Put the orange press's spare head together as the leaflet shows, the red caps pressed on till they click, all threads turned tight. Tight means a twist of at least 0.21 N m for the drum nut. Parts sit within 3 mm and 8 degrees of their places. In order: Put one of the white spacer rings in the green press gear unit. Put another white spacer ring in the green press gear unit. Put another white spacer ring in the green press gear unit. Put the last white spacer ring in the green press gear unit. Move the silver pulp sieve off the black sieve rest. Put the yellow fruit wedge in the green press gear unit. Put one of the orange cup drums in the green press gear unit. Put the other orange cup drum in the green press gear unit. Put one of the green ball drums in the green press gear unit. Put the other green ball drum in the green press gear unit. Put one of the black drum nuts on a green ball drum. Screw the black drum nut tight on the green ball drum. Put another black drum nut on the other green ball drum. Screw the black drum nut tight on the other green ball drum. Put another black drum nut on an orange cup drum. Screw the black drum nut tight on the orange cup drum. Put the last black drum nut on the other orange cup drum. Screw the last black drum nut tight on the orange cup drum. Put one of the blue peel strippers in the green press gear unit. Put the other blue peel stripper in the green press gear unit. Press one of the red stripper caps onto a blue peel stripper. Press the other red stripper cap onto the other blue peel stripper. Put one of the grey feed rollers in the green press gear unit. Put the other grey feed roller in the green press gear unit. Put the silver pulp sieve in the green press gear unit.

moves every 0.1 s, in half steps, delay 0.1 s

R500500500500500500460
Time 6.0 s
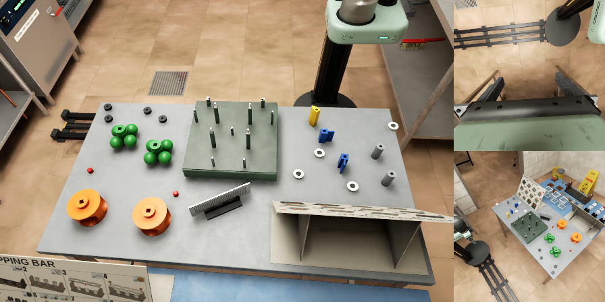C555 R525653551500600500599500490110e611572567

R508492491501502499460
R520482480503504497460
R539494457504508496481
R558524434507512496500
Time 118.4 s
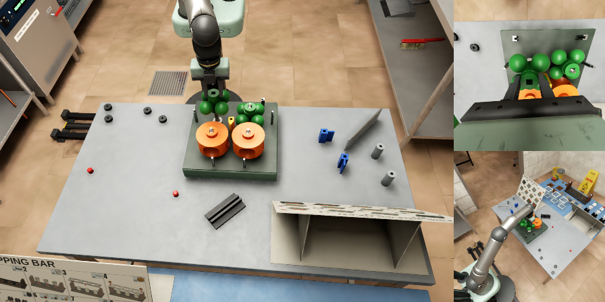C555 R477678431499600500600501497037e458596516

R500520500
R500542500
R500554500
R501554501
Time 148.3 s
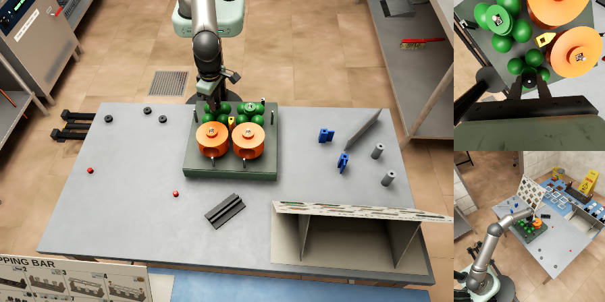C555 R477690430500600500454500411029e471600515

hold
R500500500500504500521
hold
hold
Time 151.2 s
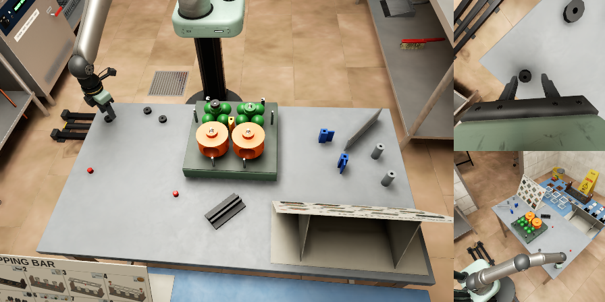C555 R368718452500600500580500440050e405611519

hold
hold
hold
R499512499
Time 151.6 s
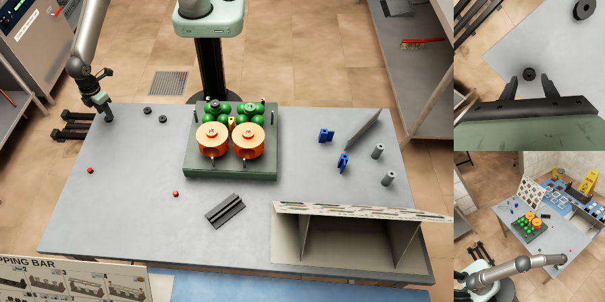C555 R367719453500600500581500442050e404612519

R497526500
R497532500
R497526500
R500518500
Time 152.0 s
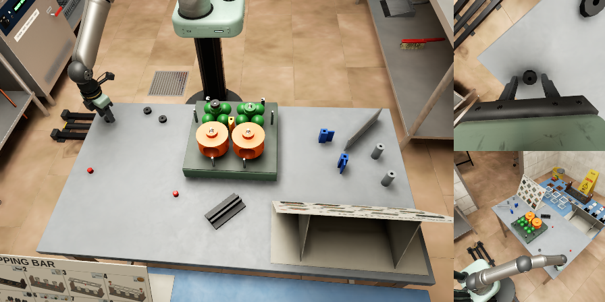C555 R366724453500600500581500442050e403615518

R500510500500500500470
R500504500
hold
hold
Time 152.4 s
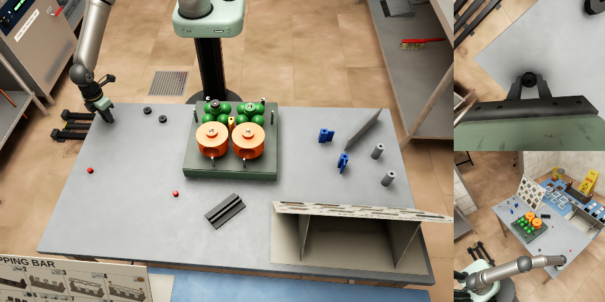C555 R366726453500600500581500442030e403616517

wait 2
R513476498500494500500
R532452495500484500500
R569446489501468501500
R600454483501452501500
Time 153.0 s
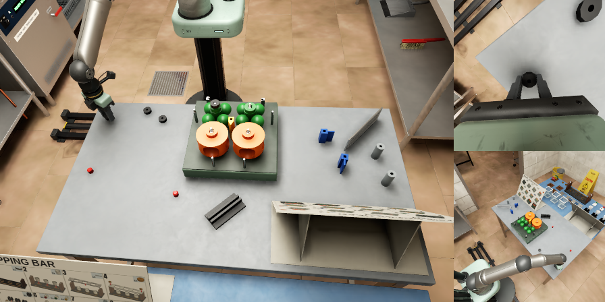C555 R369721452500600500584500446030e405612519

R616456479500444500500e541456509
R617456480500444500500
R616456481501444499500
R619456479501444499500
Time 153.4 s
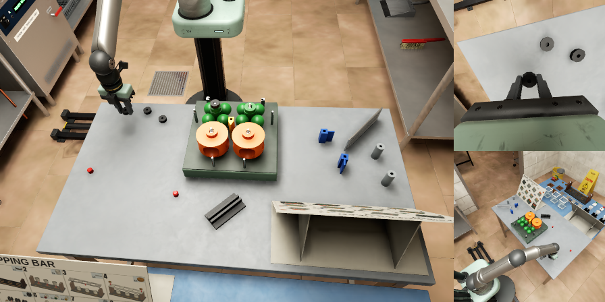C555 R393711448499600500599501483030e415602520

R616454479500444500500
R617454480500444500500
R617454480501444499500
R617454480501444499500
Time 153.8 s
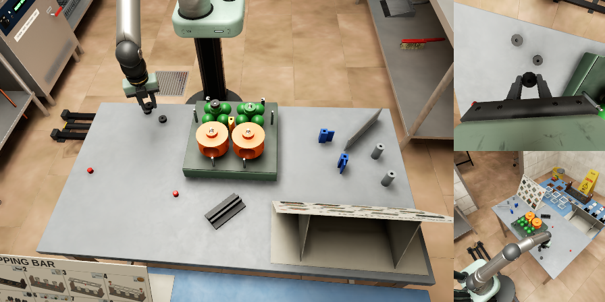C555 R419700443500600500596500526030e424596521

R616454481500444500500
R617454480500444500500
R616454479500444500500
R616458479500444500500
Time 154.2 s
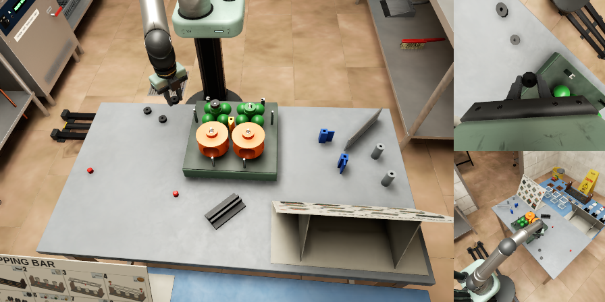C555 R445690438500600500576500565030e434594520

R619464481500444500500
R623474480500442500500
R623484477501440499500
R623492477501440499500e549546464
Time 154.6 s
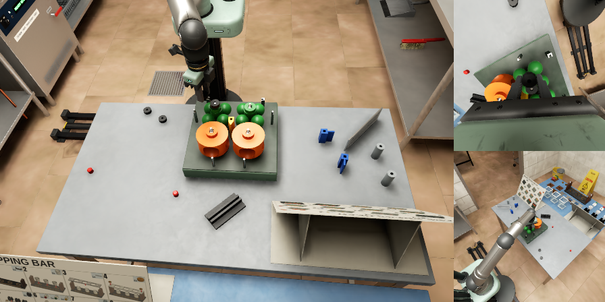C555 R475682433499600501535500594030e447599513

R623496480499440499500
R617500480499444499500
R587512485500458500500
R554524491500474500500
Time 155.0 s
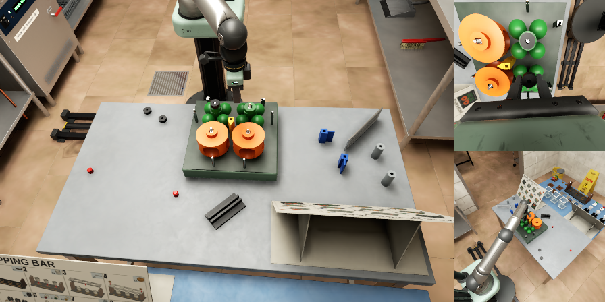C555 R498681429500600501496499600030e457608508

R523518497499488499500
R508508497
hold
hold
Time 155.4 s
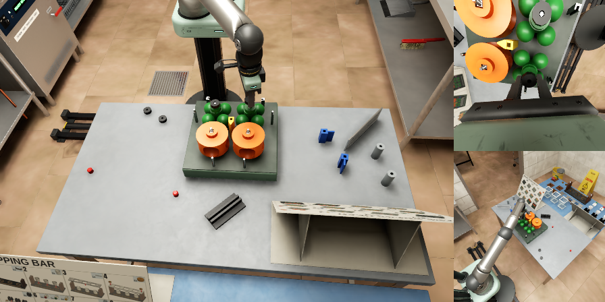C555 R506684427500600500484500599030e462613505

hold
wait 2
R501506501
R503510503499500501500
R503512503
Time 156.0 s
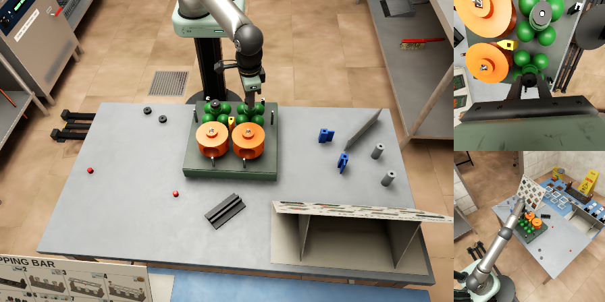C555 R506685427500600500484500599030e462613505

R501512501
R500516500
R500516500
R500510500
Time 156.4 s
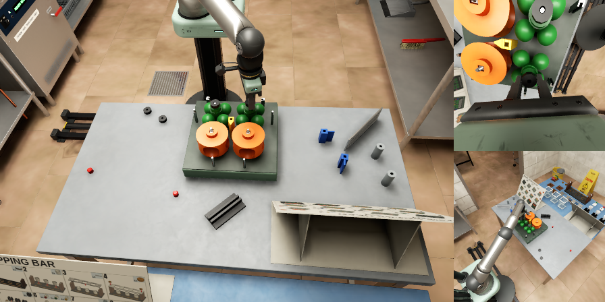C555 R506688428499600500484500599030e462614505

hold
hold
R500504500500548500500
R500504497500596500500
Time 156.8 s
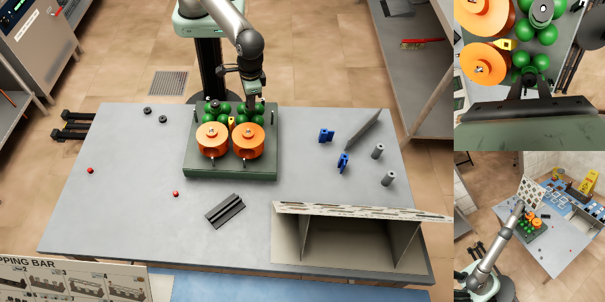C555 R506689427500600500499500600029e463614505

R500504497500614500500
R500504497500616500500
R499504499500616500500
R499504499499616499500
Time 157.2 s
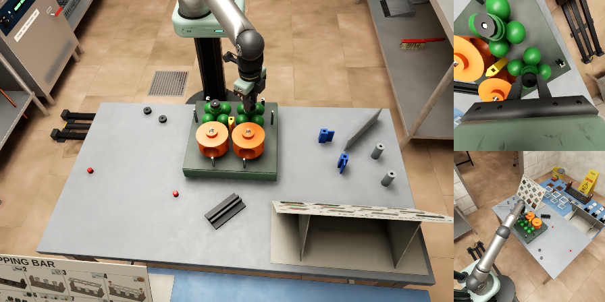C555 R506689427500600500568500573029e466613506

R500504500500616500500
R500504500500616500500e513498504
R500504500500616500500
R500504500500616500500
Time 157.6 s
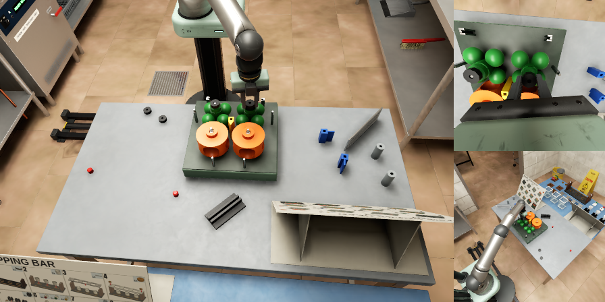C555 R506689427500600500599500484029e470611508

R500504500500616500500
R500504500500616500500
R500504500499618501500
R500504500500616500500
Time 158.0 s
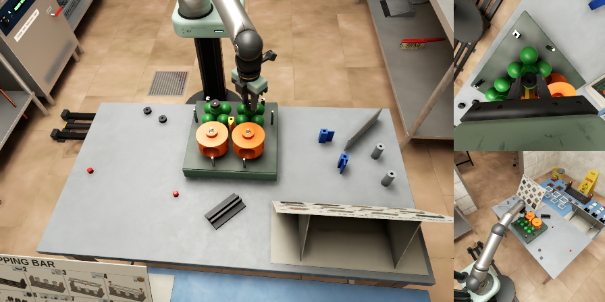C555 R505689427500600500550500413029e475610510

R503504500500616500500
R503504500499616501500
R503504500499616501500
R503504500500610500500
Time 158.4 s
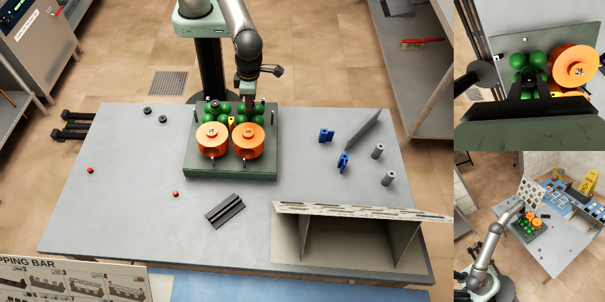C555 R505689428500600500465500406029e479610512

R501504499500584500500
R501504499500552500512
R501504499500524500500
R501502499
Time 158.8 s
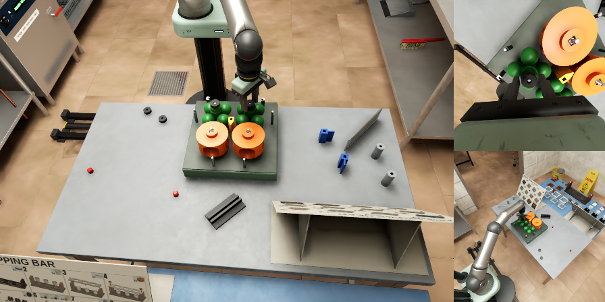C555 R505689427500600500429500429041e481610512

R500498500499502501500
R500498500500492500500
R503498500500450500500
R501500499500406500500
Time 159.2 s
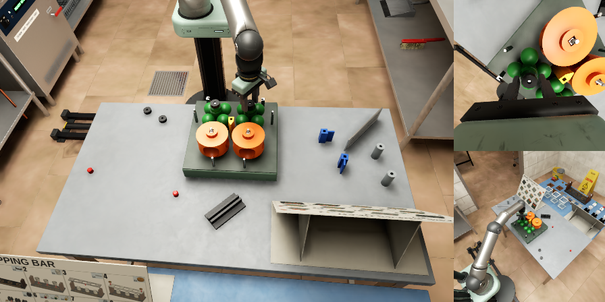C555 R506689427500600500441500419041e481610512

R501500499500388500500
R499500499500386500500e473500490
R500500500500384500500
R500500500500384500500
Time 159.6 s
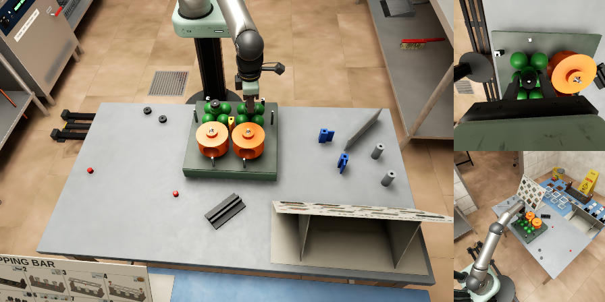C555 R506689427500600500513500401041e477610511

R501500501500384500500
R500500500501384501500
R500500500501382501500
R500500500501384499500
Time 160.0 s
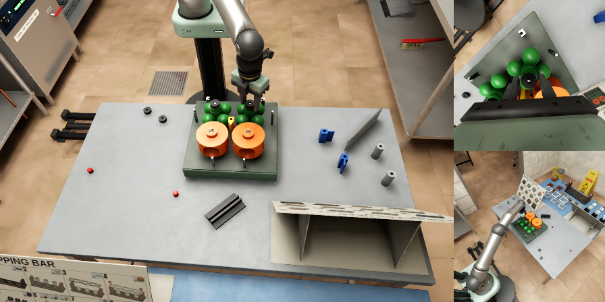C555 R506689427499600500585500448041e473610509

R500500500501384499500
R499500499500384500500
R500500500500384500500
R499500501500384500500
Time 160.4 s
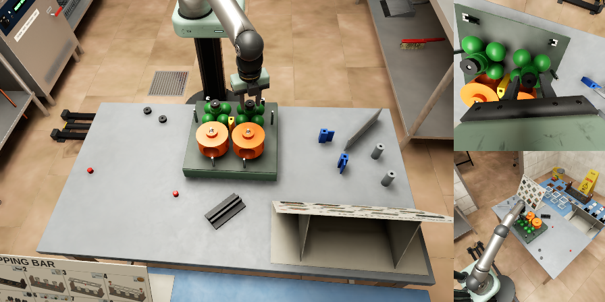C555 R506689427500600500594500534041e469611508

R500500500500384500500e476508490
R501500501500384500500
R500500500500384500500
R500500500500382500500
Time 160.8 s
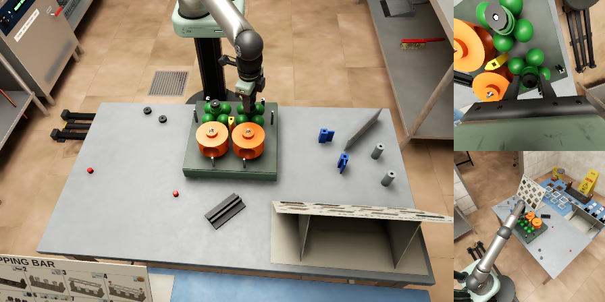C555 R506689427500600500533500594041e464613506

R500502500500384500500
R500502500500384500500
R500500500500384500500
R500500500500384500500
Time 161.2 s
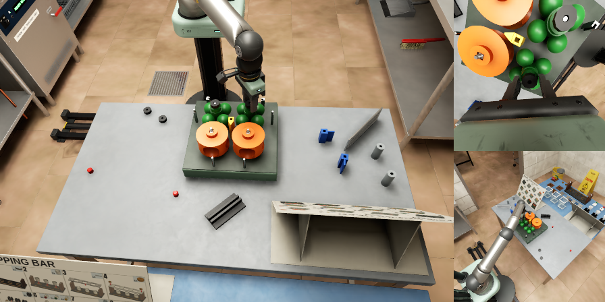C555 R506689427500600500438500578041e460616504

R500500500500384500500
R500500500500390500500e483516492
R500500500500418500500
R500500500500450500479
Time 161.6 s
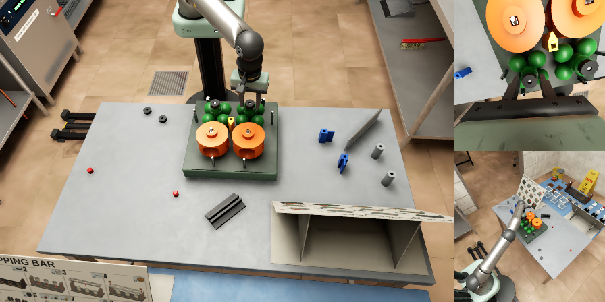C555 R506689427500600500401500517041e458618503

R503500500500476500500
hold
hold
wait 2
R500500500500550500500
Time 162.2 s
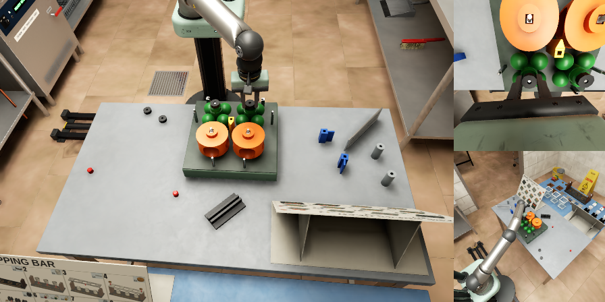C555 R506689427500600500400500501029e457619502

R500500500500600500500
R501500499500616500500
R501500499500616500500
R501500499499616501500
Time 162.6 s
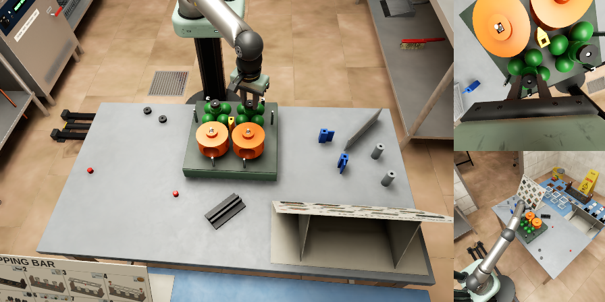C555 R506689427500600500418500557029e459617503

R501500499499616501500
R501500499500616500500
R501500499500616500500e511494505
R501500499499616501500
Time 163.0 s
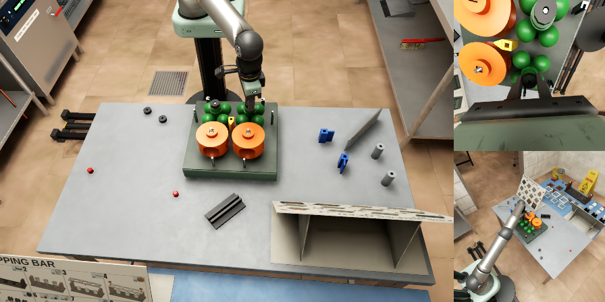C555 R506689427500600500493500600029e463614505

R501500499500616500500
R501500499500616500500
R501500499499618501500
R501500499499618501500
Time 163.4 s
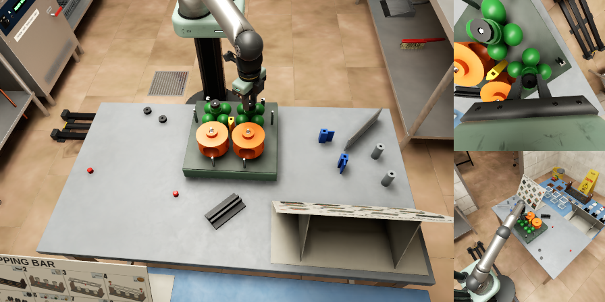C555 R506689427500600501573500568029e466612506

R501500499499616501500
R501500499499616501500
R501500499500616500500
R501500499500616500500
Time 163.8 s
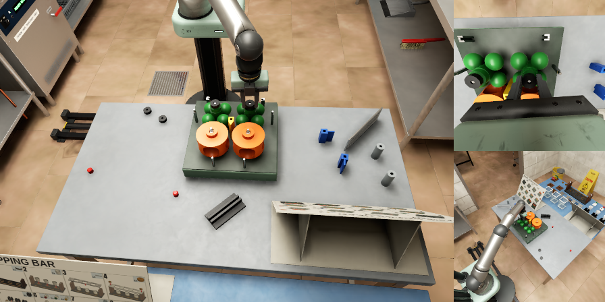C555 R506689427500600500597500475029e472610509

R500500497499616501500
R500500497499618501500e516500504
R501500499500616500500
R501500499500616500500
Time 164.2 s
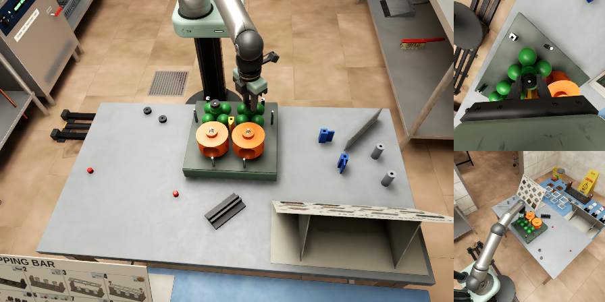C555 R506689427500600500541500409029e475610510

R501500499500618500500
R500500500500616500500
R500500500500610500500
R500500500500582500500
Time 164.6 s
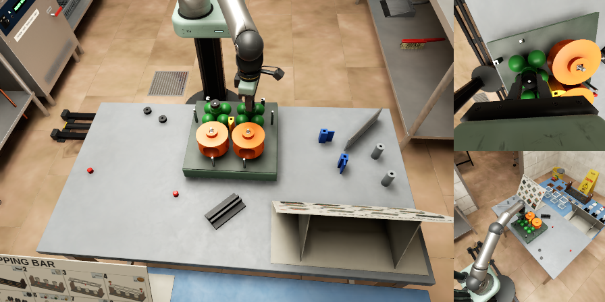C555 R506689427500600500455500410029e480610512

R500500500500550500512
R500500500500524500500
hold
hold
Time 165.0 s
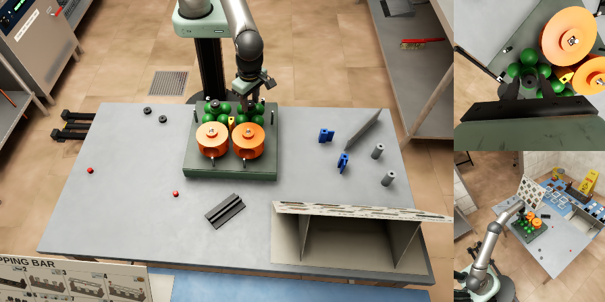C555 R506689427500600500428500430041e481610512

R500502500500492500500
R500500500500450500500
R500500500500406500500
R499500499500386500500
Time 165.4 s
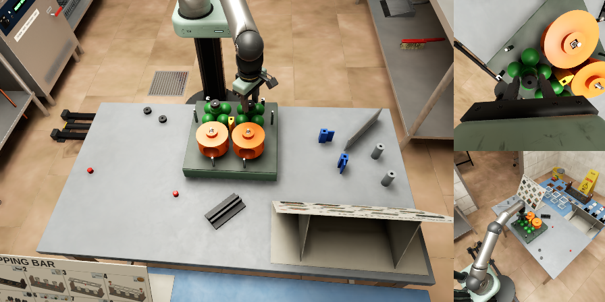C555 R506689427500600500441500420041e481610512

R500500500500384500500
R500500500500384500500
R500500500500384500500
R499500499500384500500
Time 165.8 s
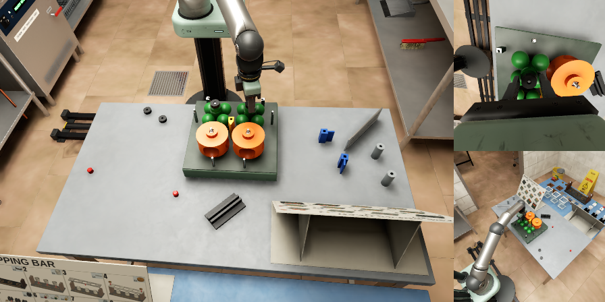C555 R506689427500600500535500406041e475610510

R500500500500384500500
R500500500500382500500
R500500500501384501500e474508489
R500500500501384501500
